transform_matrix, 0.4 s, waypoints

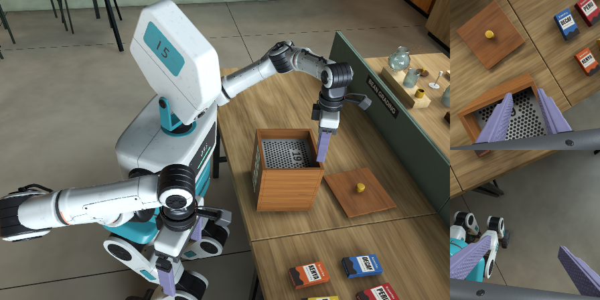R 249 -362 282, 0 0 -100, 0 -100 0, 128. L 476 122 261, 7 -3 -100, 13 -99 4, 47. Base. Camera 447 -718 1029, -22 68 -70, 94 34 4
right matrix: 1.000 0.001 0.001 0.249 0.001 -1.000 0.000 -0.362 0.001 0.000 -1.000 0.282; gripper: 0.128
left matrix: 0.989 0.126 0.072 0.476 0.128 -0.991 -0.028 0.122 0.068 0.037 -0.997 0.261; gripper: 0.047
base: 0.000 0.000 0.000

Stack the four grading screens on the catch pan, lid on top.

right matrix: 1.000 0.001 0.000 0.249 0.001 -1.000 0.000 -0.362 0.000 0.000 -1.000 0.281
left matrix: 0.977 -0.155 0.145 0.540 -0.148 -0.987 -0.061 0.174 0.152 0.038 -0.988 0.240; gripper: 0.051
